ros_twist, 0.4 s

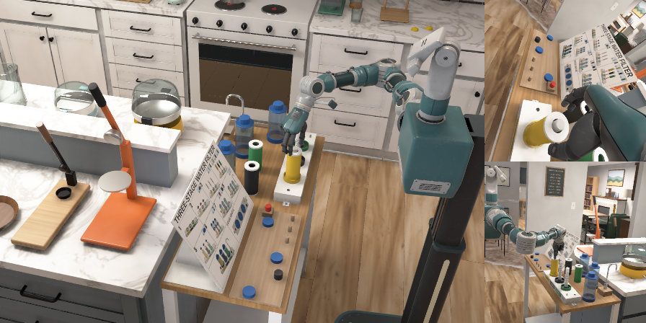R 431 -236 1048, 0 1 -100, 50 87 1, 66, tips 15 5 125, 24 86 126, 7 86 126, -10 40 58, -22 41 52. Base. Camera 415 1377 2185, 10 -79 -60, -99 -14 2

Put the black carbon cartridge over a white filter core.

twist: {linear: {x: 0.152, y: 0.054, z: 0.008}, angular: {x: 0.00, y: 0.00, z: 0.06}}
gripper: {position: 0.070}
thumb: {thumb_x: 0.000, thumb_y: 0.004, thumb_z: 0.000}
index: {index_x: 0.000, index_y: 0.000, index_z: 0.000}
middle: {middle_x: 0.000, middle_y: 0.000, middle_z: 0.000}
ring: {ring_x: 0.000, ring_y: 0.000, ring_z: 0.008}
little: {little_x: 0.002, little_y: -0.003, little_z: 0.013}
cmd_vel: {linear: {x: 0.000, y: 0.000}, angular: {z: 0.000}}
